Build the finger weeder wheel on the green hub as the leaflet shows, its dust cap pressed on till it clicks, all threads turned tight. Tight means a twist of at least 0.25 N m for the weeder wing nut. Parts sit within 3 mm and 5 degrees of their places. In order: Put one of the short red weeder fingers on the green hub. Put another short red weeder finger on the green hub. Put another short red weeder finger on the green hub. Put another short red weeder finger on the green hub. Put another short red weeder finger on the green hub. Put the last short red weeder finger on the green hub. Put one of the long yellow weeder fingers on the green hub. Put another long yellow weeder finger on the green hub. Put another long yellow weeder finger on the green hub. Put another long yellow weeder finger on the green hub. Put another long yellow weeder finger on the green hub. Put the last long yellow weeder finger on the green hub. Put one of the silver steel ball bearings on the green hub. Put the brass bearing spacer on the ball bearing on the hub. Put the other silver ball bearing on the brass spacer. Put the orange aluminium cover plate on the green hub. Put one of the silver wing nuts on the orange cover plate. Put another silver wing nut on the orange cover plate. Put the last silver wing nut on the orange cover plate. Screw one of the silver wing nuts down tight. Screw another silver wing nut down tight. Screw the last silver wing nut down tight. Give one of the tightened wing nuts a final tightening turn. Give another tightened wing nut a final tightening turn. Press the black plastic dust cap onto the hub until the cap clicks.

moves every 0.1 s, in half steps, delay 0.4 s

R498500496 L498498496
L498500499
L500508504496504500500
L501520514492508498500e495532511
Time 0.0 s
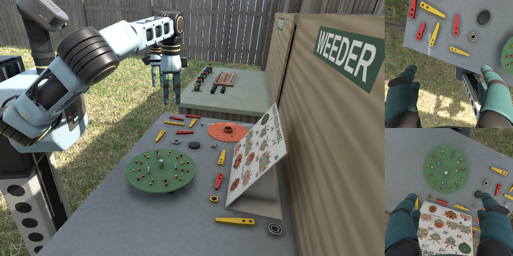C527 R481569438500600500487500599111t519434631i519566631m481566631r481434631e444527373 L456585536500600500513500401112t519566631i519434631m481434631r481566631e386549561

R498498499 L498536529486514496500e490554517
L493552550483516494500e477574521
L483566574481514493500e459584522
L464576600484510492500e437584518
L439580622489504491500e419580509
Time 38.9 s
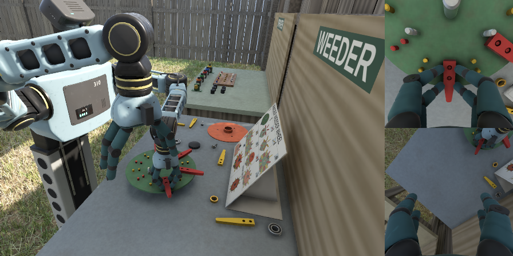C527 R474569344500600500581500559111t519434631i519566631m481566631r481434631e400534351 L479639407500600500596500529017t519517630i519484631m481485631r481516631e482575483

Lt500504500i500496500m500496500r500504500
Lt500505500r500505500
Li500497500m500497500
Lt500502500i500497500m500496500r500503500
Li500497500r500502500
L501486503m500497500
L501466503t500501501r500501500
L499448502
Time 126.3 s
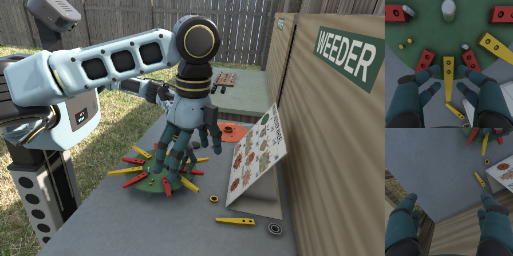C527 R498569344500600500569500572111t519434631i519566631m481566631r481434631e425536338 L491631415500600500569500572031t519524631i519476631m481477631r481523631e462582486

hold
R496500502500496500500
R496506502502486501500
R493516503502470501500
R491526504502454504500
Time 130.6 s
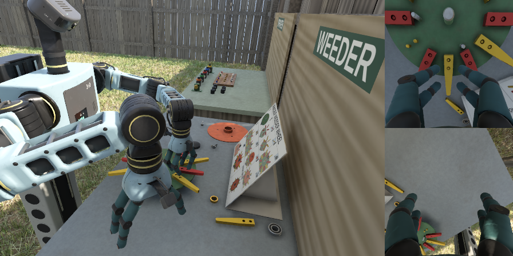C527 R480597332500600500420500439111t519434631i519566631m481566631r481434631e411566315 L491628415500600500568500573031t519524631i519476631m481477631r481523631e461581485

B515449571
B515449572
B514451569
B513455562
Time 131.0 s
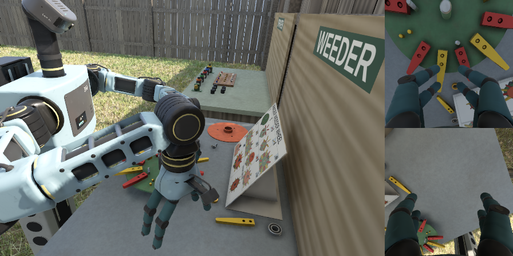C527 R497598333500600500429500430111t519434631i519566631m481566631r481434631e428566308 L497628417500600500558500581031t519524631i519476631m481477631r481523631e458581482

B510462553
B507471540
B505481526
hold
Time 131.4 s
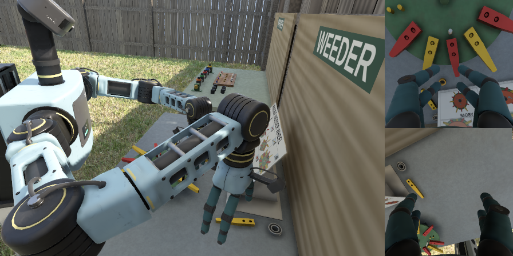C527 R526598340500600500447500415111t519434631i519566631m481566631r481434631e468566300 L506628422500600500538500593031t519524631i519476631m481477631r481523631e453581476

hold
hold
hold
hold
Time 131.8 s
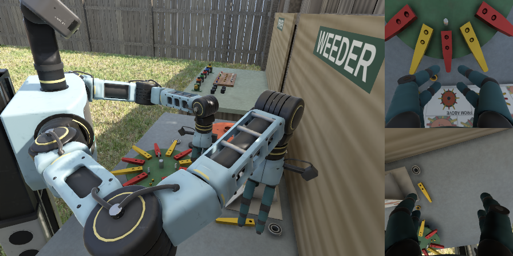C527 R538598345500600500456500410111t519434631i519566631m481566631r481434631e481566299 L510628424500600500528500596031t519524631i519476631m481477631r481523631e451581474

hold
hold
hold
hold
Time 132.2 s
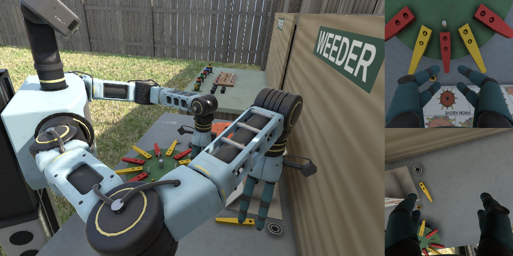C527 R537597346500600500456500410111t519434631i519566631m481566631r481434631e481566299 L510628425500600500528500596031t519524631i519476631m481477631r481523631e451581474

hold
hold
R493520515500496500500t500506500i500494500m500494500r500506500 L497474501
R489542533500490500500t500512500i500488500m500488500r500512500 L495450509500498500500
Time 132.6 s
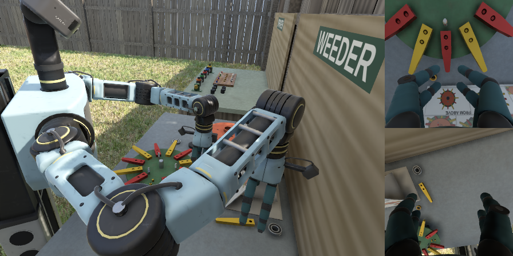C527 R538598346500600500456500410111t519434631i519566631m481566631r481434631e481566299 L510628425500600500528500596031t519524631i519476631m481477631r481523631e452581474

R481570554500482500500t500512500 L490430536500492500500
R477586568500478500500t500511500i500489500m500489500r500511500 L485430571500484500500
R474598578500476500500t500511500i500489500m500489500r500511500 L480446601500476500500e471468578
R474602580501476498500t500511500i500489500m500489500r500511500 L474464618500472500500e463472587
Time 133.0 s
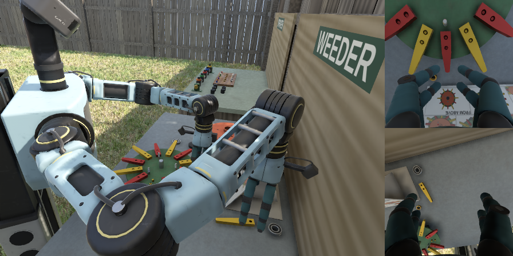C527 R538599346500600500457500410111t519435631i519565631m481565631r481435631e481566299 L510627425500600500528500596031t519524631i519476631m481477631r481523631e452580474

R475604579501474498500t500511500i500489500m500489500r500511500 L472480626500470500500e456484588
R475604579503474499500t500511500i500489500m500489500r500511500 L472488626499470502500e451500580
R475604579503474499500t500511500i500489500m500489500r500511500 L474492627499470502500
R476600577503476499500t500511500i500489500m500489500r500511500 L474494627502470501500
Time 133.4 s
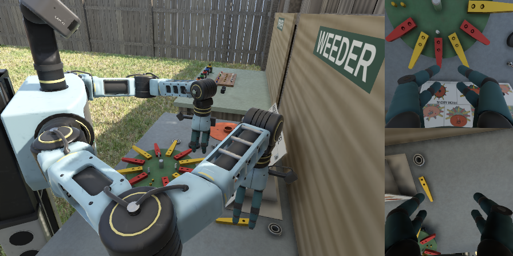C527 R535613357500600499468499405085t519450631i519551632m481551632r481449632e483569301 L508616435500600500520500598031t519524631i519476631m481477631r481523631e449575482

R478588566501478498500t500512500i500489500m500489500r500511500 L474494627502470501500
R482568552501482498500t500511500i500488500m500488500r500512500 L474492627502470501500
R488540530t500506499i500489499m500489499r500511499 L472492626500470500500
Rt500504499i500494499m500494499r500506499 L472492626500470500500
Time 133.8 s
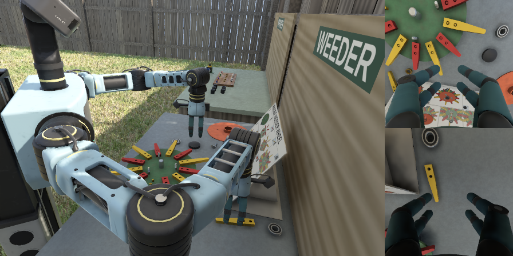C527 R530635373500600500485500401056t519465631i519537632m481537632r481463632e490574309 L503613460500600499499501600031t519524631i519476631m481477631r481523631e438574501

Rt500504499i500495499m500495499r500505499 L473492624502470501500
Rt500510497i500487496m500487496r500513496 L473492624502470501500
Rt500503500i500493499m500493499r500507499 L475492625502470501500
Rt500498501i500501501m500501501r500499501 L474492627500470500500
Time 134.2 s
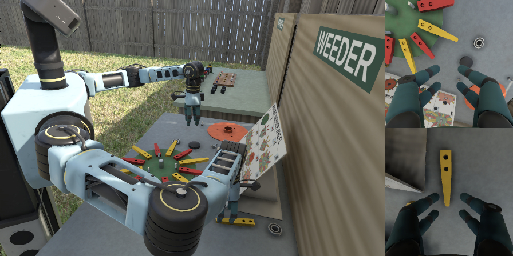C527 R528646381500600500495500400032t519476631i519525631m481525631r481475631e492578314 L499612483500600500480500598031t519524631i519476631m481477631r481523631e428574511

L474492627502472501500
L474492623503472499500
L477492603503476499500
Ri500501500m500501500r500499500 L481494580503480499500
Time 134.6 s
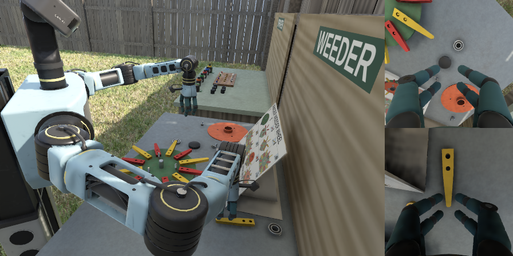C527 R528646381500600500495500400017t519483630i519516629m481516629r481484629e492578314 L495610506500600499462500593031t519524631i519476631m481477631r481523631e420573516

L488496547
L495498520
L498498503500498500500
hold
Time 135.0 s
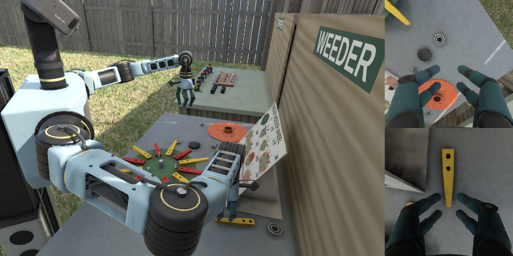C527 R528646381500600500495500400027t519478631i519522631m481522631r481478631e492578314 L491609525500600499449500586031t519524631i519476631m481477631r481523631e416572518

hold
hold
hold
L498500496
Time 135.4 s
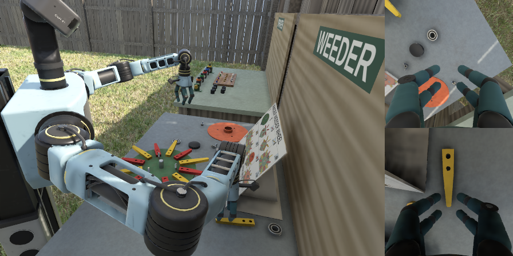C527 R528646381500600500495500400027t519478631i519522631m481522631r481478631e492578314 L490609531500600500444500583031t519524631i519476631m481477631r481523631e416571518

R499500497 L499500494
hold
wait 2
R497514501
R496530502
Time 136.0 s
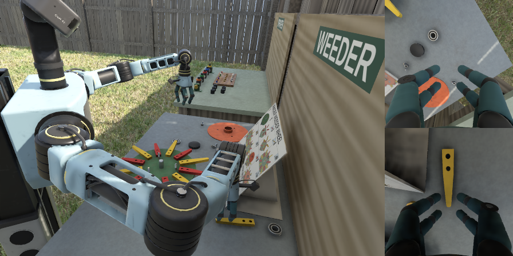C527 R528646381500600500495500400027t519478631i519522631m481522631r481478631e492578314 L490609531500600500444500583031t519524631i519476631m481477631r481523631e416571518

R496542502 L498498499
R497540501500500500500
R498528499
hold
hold
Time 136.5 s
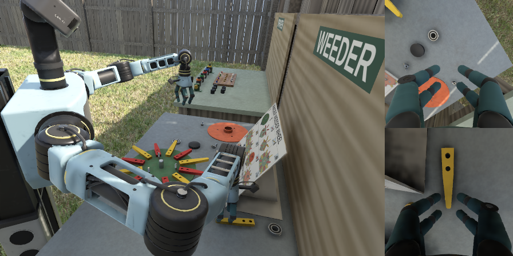C527 R527649381500600500495500400027t519478631i519522631m481522631r481478631e493578315 L490609530500600500444500583031t519524631i519476631m481477631r481523631e416571518

Rt500505500i500495500m500495500r500505500
hold
Rt500505500i500495500m500495500r500505500
Rt500505500i500495500m500495500r500505500
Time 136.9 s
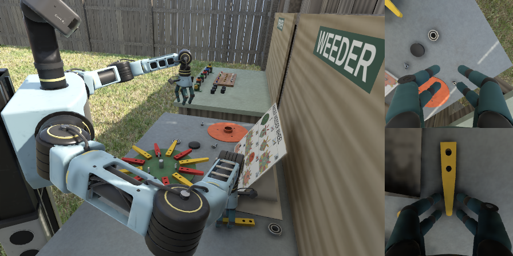C527 R527654382500600500495500400027t519478631i519522631m481522631r481478631e493580316 L490609530500600500444500583031t519524631i519476631m481477631r481523631e416571518

Rt500505500i500495500m500495500r500505500
Rt500505500i500495500m500495500r500505500
Rt500500499i500500499m500495500r500505500
Rt500499499i500500499m500495500r500505500
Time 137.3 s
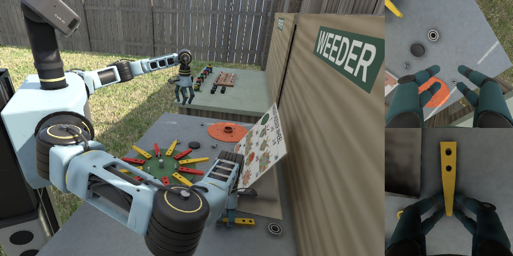C527 R527654382500600500495500400019t519483631i519518631m481518631r481482631e493580316 L490609530500600500444500583031t519524631i519476631m481477631r481523631e416571518

Rt500502499i500497499m500498499r500501499
Rt500507498i500490497m500493497r500507497
Rt500511497i500484495m500487494r500513494
Rt500513495i500481492m500483492r500517492
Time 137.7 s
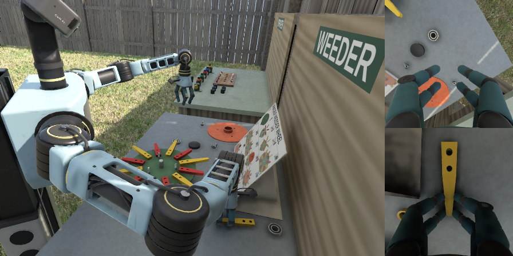C527 R527654382500600500495500400016t519485631i519517631m481513632r481487632e493580316 L490609530500600500444500583031t519524631i519476631m481477631r481523631e416571518

Ri500482493
hold
R498500496t500511496r500515493
R496500488
R494500480
R491498473
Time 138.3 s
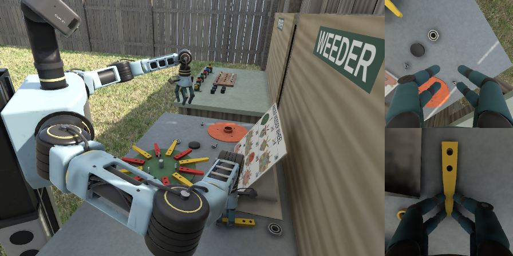C527 R527654382500600500495500400011t519487631i519515631m481512631r481489631e493580316 L490609530500600500444500583031t519524631i519476631m481477631r481523631e416571518

R491498469
R491498469
R492500471
hold
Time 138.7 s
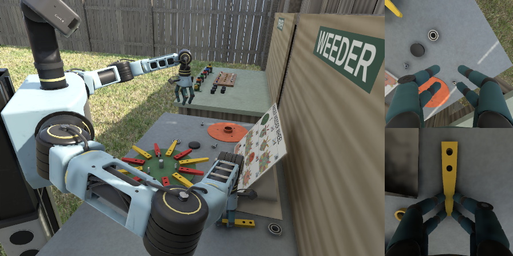C527 R527654380500600500495500400011t519487631i519515631m481512631r481489631e492580314 L490609530500600500444500583031t519524631i519476631m481477631r481523631e416571518

R496500491t500508497i500487495m500488495r500512495
Rt500503499i500495498m500496498r500504498
R498498499t500499500i500501500m500501500r500499500
Rt500497500i500503500m500503500r500497500
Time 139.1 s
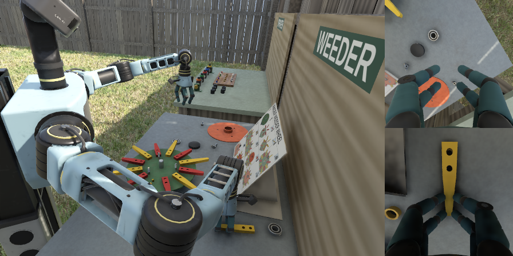C527 R526654375500600500495500400011t519487631i519515631m481512631r481489631e489580310 L490609530500600500444500583031t519524631i519476631m481477631r481523631e416571518

Rt500495500i500505500m500505500r500495500
Rt500491500i500508500m500509500r500490500
Rt500494500i500505500r500492500
Rm500505500
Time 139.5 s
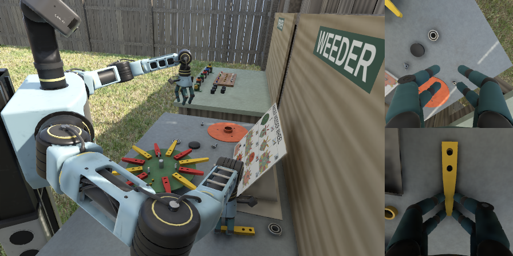C527 R525654374500600500495500400014t519486631i519516631m481513631r481487631e489579309 L490609530500600500444500583031t519524631i519476631m481477631r481523631e416571518

R498496499
R501480498i500499500
R511462497t500497500i500502500m500503500r500497500
R544458497
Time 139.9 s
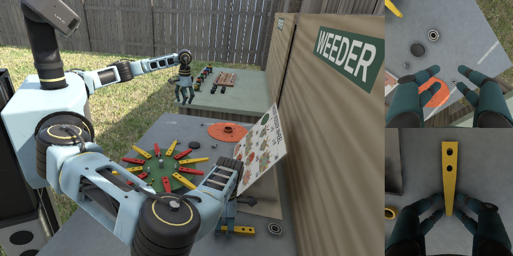C527 R525654374500600500495500400028t519478631i519523631m481521631r481479631e489579309 L490609530500600500444500583031t519524631i519476631m481477631r481523631e416571518

R573464496
R582476496
R569488498
R542494497
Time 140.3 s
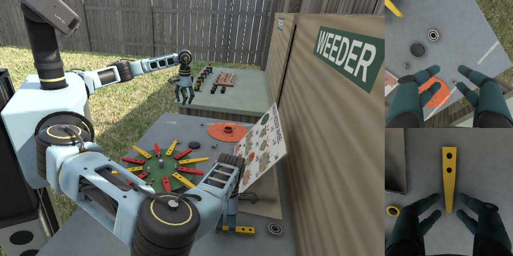C527 R527650374500600500495500400030t519477631i519523631m481523631r481477631e489579309 L490609530500600500444500583031t519524631i519476631m481477631r481523631e416571518

hold
hold
R498498499
hold
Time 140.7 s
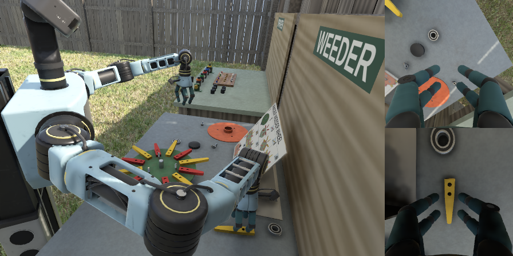C527 R541646373499600500495500400033t519475631i519524631m481525631r481475631e492578314 L490609530500600500444500583031t519524631i519476631m481477631r481523631e416571518

R500502500
R498514499500502500500
R499528497t500505500i500494500m500495500r500505500
R499540497500502500500
R499540497500502500500t500505500i500494500m500495500e505508510
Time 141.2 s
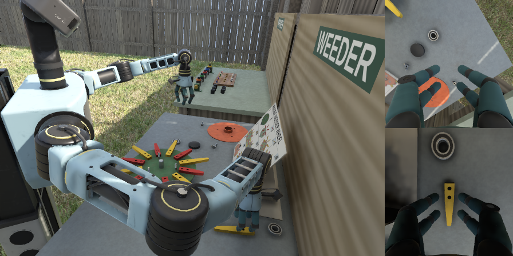C527 R542646373500600500495500400033t519475631i519524631m481525631r481475631e493578315 L490609530500600500444500583031t519524631i519476631m481477631r481523631e416571518

R498528499t500505500i500494500m500495500r500505500
Rt500505500i500494500m500495500r500505500
Rt500505500i500494500m500495500r500505500
Rt500499500i500499499m500495500r500505500
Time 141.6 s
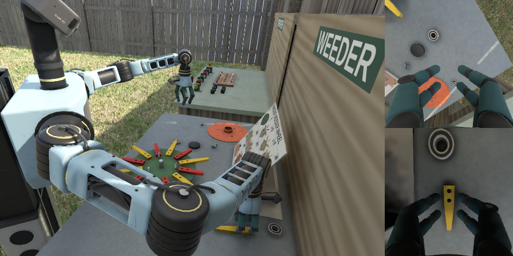C527 R542650373500600500494500400026t519478631i519521632m481522631r481478631e493579316 L490609530500600500444500583031t519524631i519476631m481477631r481523631e416571518

Rt500503499i500494498m500496499r500504499
R498496499t500507497i500487495m500490496r500510496
R497474501t500512495i500482492m500484493r500515493
R491450504500496500500i500482492m500484493r500516493
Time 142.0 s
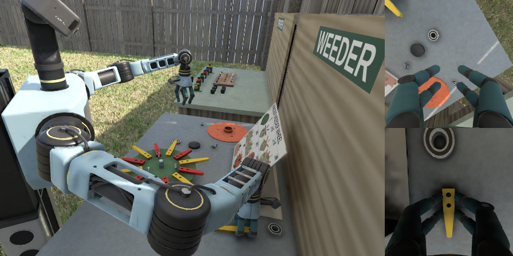C527 R542654373500600500494500400019t519482631i519517632m481517631r481482631e493580316 L490609530500600500444500583031t519524631i519476631m481477631r481523631e416571518

R462434516500480500500t500511496
R428434529500464500500
R402440541500450500500
R390448545500444500500
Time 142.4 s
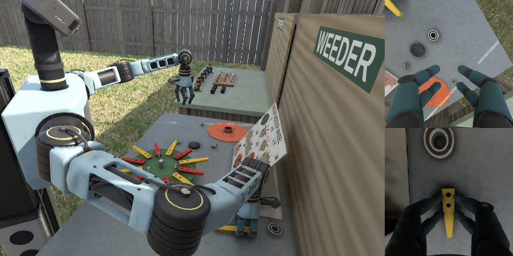C527 R542652373500600500494500400016t519483631i519516631m481516631r481484631e493579315 L490609530500600500444500583031t519524631i519476631m481477631r481523631e416571518

R386454548499442502500
R385456549499442502500
R385460549499440502500
R383462550501440503500
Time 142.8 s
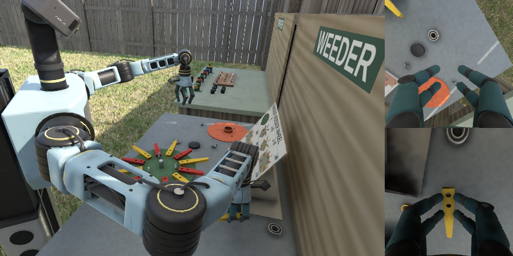C527 R532642377500600500511500401016t519483630i519516631m481516631r481484631e492576312 L490609530500600500444500583031t519524631i519476631m481477631r481523631e416571518

R381470552501438503500e520488533
R380480551501438503500e523488542
R380492551499436502500
R377502551499438502500
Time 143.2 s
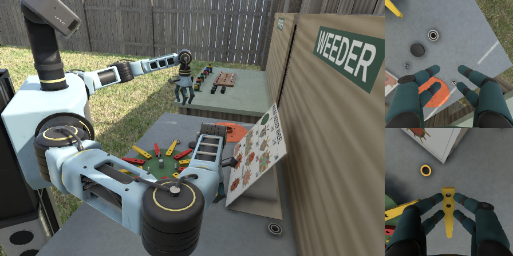C527 R512634386501600500546499411016t519483630i519516631m481516631r481484631e492574312 L490609530500600500444500583031t519524631i519476631m481477631r481523631e416571518

R379514552501438503500
R383522550501440503500
R399526542501448503500
R419522532502458501500
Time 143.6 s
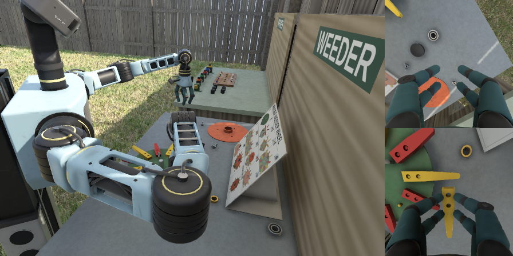C527 R491630395501600500576499435016t519483630i519516631m481516631r481484631e495572319 L490609530500600500444500583031t519524631i519476631m481477631r481523631e416571518

R451514519502476501500
hold
hold
hold
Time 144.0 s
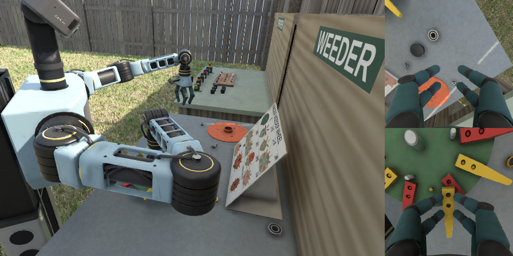C527 R471633404501600499594499466016t519483630i519516631m481516631r481484631e500574334 L490609531500600500444500583031t519524631i519476631m481477631r481523631e416571518

hold
R499506497
R499514497
R500522496
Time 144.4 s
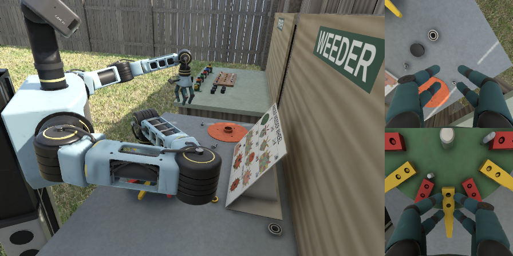C527 R465635407501600500597499476016t519483630i519516631m481516631r481484631e501576340 L490609531500600500444500583031t519524631i519476631m481477631r481523631e416571518

R499524497
R499518497
hold
hold
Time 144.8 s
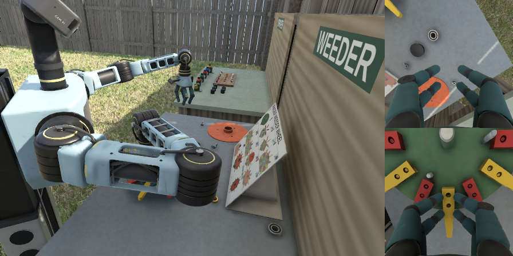C527 R465636407500600500597500476016t519483630i519516631m481516631r481484631e501576339 L490609531500600500444500583031t519524631i519476631m481477631r481523631e416571518

hold
R499500497t500505498i500491497m500492497r500508497
Rt500500499i500500501m500500501r500501500
Rt500498500i500502500m500502500r500498500
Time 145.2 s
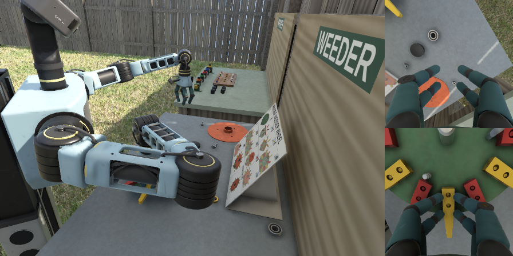C527 R465639406500600500597500476016t519483630i519516631m481516631r481484631e501578339 L490609531500600500444500583031t519524631i519476631m481477631r481523631e416571518

Rt500496500i500504500m500504500r500496500
Rt500495500i500507499m500507499r500495500
Rt500495501r500495500
Rt500498501
Rm500502500
R499486497
R502462497
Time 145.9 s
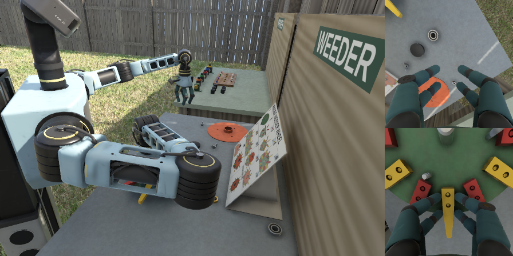C527 R465639406500600500597500476026t519478631i519521631m481521631r481479631e501578339 L490609531500600500444500583031t519524631i519476631m481477631r481523631e416571518

R523450486500506500500t500488499i500511500m500512500r500489500
R555454468500514500500
R587470450500522500500t500490500i500510500r500490500
R606486438500526500500m500505500
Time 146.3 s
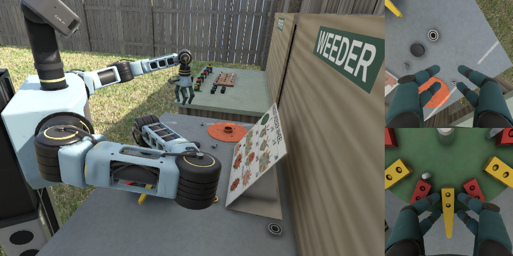C527 R465638406500600500597500476031t519476631i519524631m481523631r481476631e501577339 L490609531500600500444500583031t519524631i519476631m481477631r481523631e416571518

R611500434500526500500
R612506435500526500500
R612512435498526499500
R612514435498528499500
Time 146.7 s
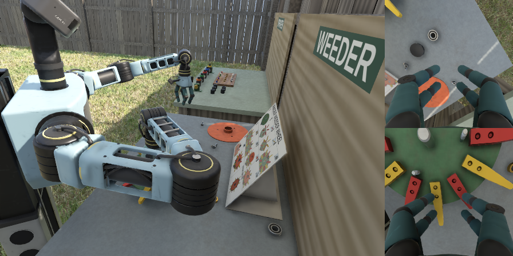C527 R476631401500600500594500467052t519465631i519533631m481534631r481467631e498574325 L490609531500600500444500583031t519524631i519476631m481477631r481523631e416571518

R612520435498528499500
R611522437498526499500e481496470
R611524437499526497500
R611524437499526497500
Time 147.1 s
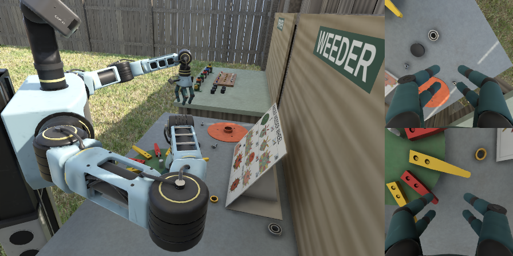C527 R494631391499600501589501454053t519465631i519535631m481535631r481465631e493574314 L490609530500600500444500583031t519524631i519476631m481477631r481523631e416571518

R611526437499526497500
R610526439499526497500
R612526447499524497500
R618526460499522497500
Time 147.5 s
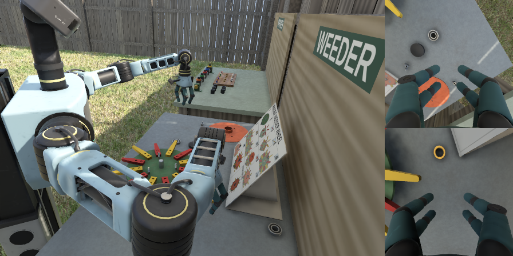C527 R517636378499600501579501438053t519465631i519535631m481535631r481465631e488574307 L490609530500600500444500583031t519524631i519476631m481477631r481523631e416571518

R620528480498518499500
R622528504497514498500
R609524522498510496500
R589520531
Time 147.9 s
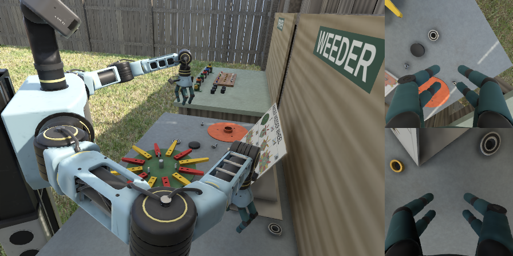C527 R534640369499600501569501428053t519465631i519535631m481535631r481465631e489575308 L490609530500600500444500583031t519524631i519476631m481477631r481523631e416571518

R558512528
R529506518
hold
hold
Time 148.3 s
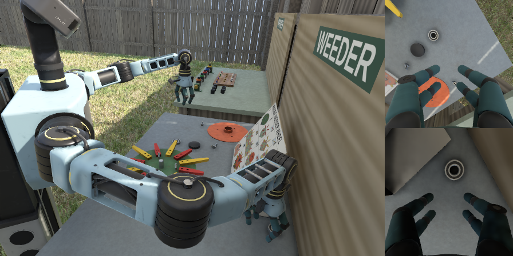C527 R558645368498600500561501421053t519465631i519535631m481535631r481465631e498578326 L490609530500600500444500583031t519524631i519476631m481477631r481523631e416571518

hold
hold
hold
hold
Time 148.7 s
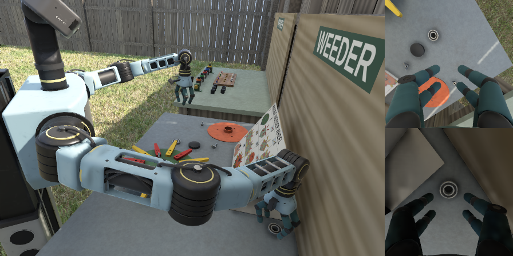C527 R564646371499600500561500421053t519465631i519535631m481535631r481465631e499579331 L490609530500600500444500583031t519524631i519476631m481477631r481523631e416571518

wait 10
R497514501
R497532501t500505500i500495500m500495500r500505500
R496544500
R496544500t500505500i500495500m500495500r500505500
